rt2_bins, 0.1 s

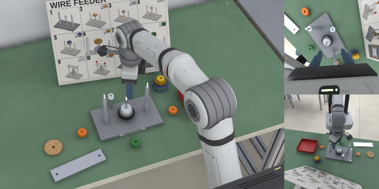R 605 -54 993, 0 -1 -100, 76 -65 1, 61. Camera -191 506 2099, 52 -39 -76, -59 -81 2

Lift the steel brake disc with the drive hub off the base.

0 127 133 112 127 129 151 114
